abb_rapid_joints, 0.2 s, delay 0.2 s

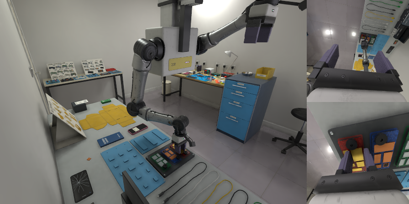R joints -16 8 -17 112 0 -90 17, 288 -180 838, 7 -3 -100, 2 -100 3, 33. L joints 117 6 -92 76 116 -97 71, 508 -52 1435, 0 0 -100, 0 -100 0, 94. Torso joints 528. Base. Camera 752 -704 1449, -74 54 -40, 59 80 -2
T_ROB_R: MoveAbsJ [-16.1,7.9,-17.0,111.5,-0.5,-90.3,17.2], vmax, fine, tool0;
T_ROB_R: g_MoveTo 32.7;
T_ROB_L: MoveAbsJ [117.0,6.0,-92.4,75.7,116.0,-97.0,70.8], vmax, fine, tool0;
T_ROB_L: g_MoveTo 94.0;
Set_torso [528.1];
Set_base [0.0,0.0,0.0];

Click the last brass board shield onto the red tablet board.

T_ROB_R: MoveAbsJ [-16.1,7.9,-17.0,112.5,-0.5,-91.2,17.2], vmax, fine, tool0;
T_ROB_R: g_MoveTo 6.9;
